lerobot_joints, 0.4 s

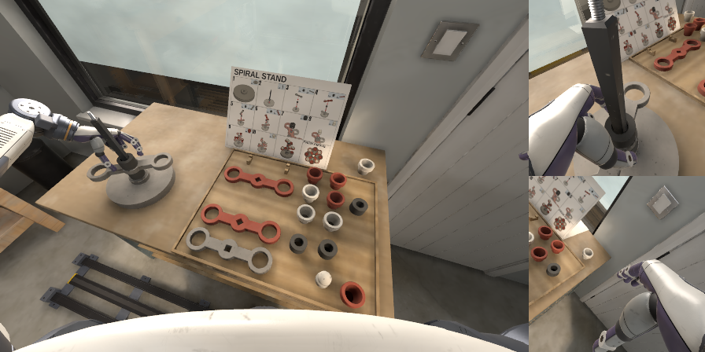R joints -48 68 96 130 95 -99 19, 304 -450 349, 0 0 -100, 100 0 0, 96, tips 15 -12 123, 21 106 124, 4 106 125, -13 107 122, -28 104 102. L joints 61 60 -58 53 120 -82 -43, 560 439 121, -31 -37 -87, -78 62 2, 71, tips 15 -3 125, 23 -90 126, 7 -89 125, -10 -41 63, -21 -39 57. Torso joints 689. Base. Head 0 52. Camera 125 0 593, 62 0 -79, 0 -100 0
{"right_j1.pos": -48.0, "right_j2.pos": 68.1, "right_j3.pos": 96.0, "right_j4.pos": 130.4, "right_j5.pos": 95.5, "right_j6.pos": -99.3, "right_j7.pos": 18.8, "right_grip.pos": 100, "right_thumb_x.pos": 14.9, "right_thumb_y.pos": -12.0, "right_thumb_z.pos": 123.1, "right_index_x.pos": 21.1, "right_index_y.pos": 105.6, "right_index_z.pos": 124.2, "right_middle_x.pos": 3.9, "right_middle_y.pos": 106.3, "right_middle_z.pos": 125.3, "right_ring_x.pos": -12.6, "right_ring_y.pos": 106.7, "right_ring_z.pos": 121.6, "right_little_x.pos": -28.1, "right_little_y.pos": 104.4, "right_little_z.pos": 102.2, "left_j1.pos": 61.3, "left_j2.pos": 59.9, "left_j3.pos": -58.2, "left_j4.pos": 53.1, "left_j5.pos": 120.1, "left_j6.pos": -82.2, "left_j7.pos": -43.2, "left_grip.pos": 74, "left_thumb_x.pos": 15.4, "left_thumb_y.pos": -3.0, "left_thumb_z.pos": 124.6, "left_index_x.pos": 23.5, "left_index_y.pos": -89.5, "left_index_z.pos": 125.7, "left_middle_x.pos": 6.6, "left_middle_y.pos": -89.3, "left_middle_z.pos": 125.2, "left_ring_x.pos": -9.8, "left_ring_y.pos": -40.7, "left_ring_z.pos": 63.0, "left_little_x.pos": -21.1, "left_little_y.pos": -39.2, "left_little_z.pos": 57.1, "t1.pos": 688.6, "forward.pos": 0.0, "left.pos": 0.0, "turn_left.pos": 0.0, "pan.pos": 0.0, "tilt.pos": 52.0}

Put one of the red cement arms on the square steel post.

{"right_j1.pos": -48.0, "right_j2.pos": 68.1, "right_j3.pos": 95.9, "right_j4.pos": 130.4, "right_j5.pos": 95.5, "right_j6.pos": -99.2, "right_j7.pos": 18.8, "right_grip.pos": 100, "right_thumb_x.pos": 14.9, "right_thumb_y.pos": -12.0, "right_thumb_z.pos": 123.1, "right_index_x.pos": 21.1, "right_index_y.pos": 105.6, "right_index_z.pos": 124.2, "right_middle_x.pos": 3.9, "right_middle_y.pos": 106.3, "right_middle_z.pos": 125.3, "right_ring_x.pos": -12.6, "right_ring_y.pos": 106.7, "right_ring_z.pos": 121.6, "right_little_x.pos": -28.1, "right_little_y.pos": 104.4, "right_little_z.pos": 102.2, "left_j1.pos": 62.8, "left_j2.pos": 58.4, "left_j3.pos": -58.3, "left_j4.pos": 49.9, "left_j5.pos": 119.4, "left_j6.pos": -83.7, "left_j7.pos": -44.2, "left_grip.pos": 73, "left_thumb_x.pos": 15.4, "left_thumb_y.pos": -4.5, "left_thumb_z.pos": 124.5, "left_index_x.pos": 23.4, "left_index_y.pos": -89.4, "left_index_z.pos": 125.7, "left_middle_x.pos": 6.5, "left_middle_y.pos": -89.7, "left_middle_z.pos": 125.2, "left_ring_x.pos": -9.8, "left_ring_y.pos": -39.8, "left_ring_z.pos": 66.0, "left_little_x.pos": -21.2, "left_little_y.pos": -39.3, "left_little_z.pos": 59.3, "t1.pos": 688.7, "forward.pos": 0.1, "left.pos": 0.1, "turn_left.pos": 0.0, "pan.pos": 0.0, "tilt.pos": 52.0}
